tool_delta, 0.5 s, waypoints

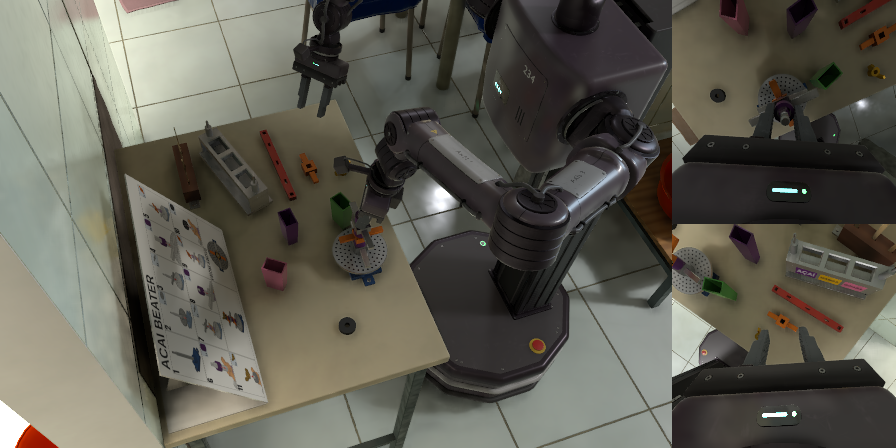R -50 1058 1037, -22 91 -36, -85 0 53, 42. L 59 1077 754, -25 97 6, 21 -1 98, 26. Base. Camera 1240, 0 83 56, 100 0 0

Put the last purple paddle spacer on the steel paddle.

R500500503501501497500 L497500507500500500474 B500500500
